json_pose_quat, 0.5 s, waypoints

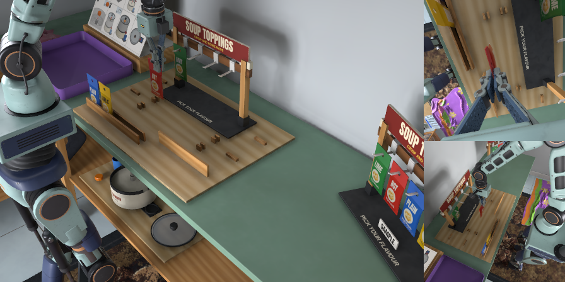R 456 -3 247, 2 0 -100, 100 2 2, 1. Base. Camera -392 -1250 1050, 53 61 -59, 76 -65 0
{"arm": {"position": [0.456, -0.003, 0.247], "rotation": [0.006, 0.700, 0.714, 0.006], "gripper": 0.001}, "base": [0.000, 0.000, 0.000]}

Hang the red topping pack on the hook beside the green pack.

{"arm": {"position": [0.576, 0.003, 0.224], "rotation": [0.014, 0.697, 0.716, 0.011], "gripper": 0.000}}
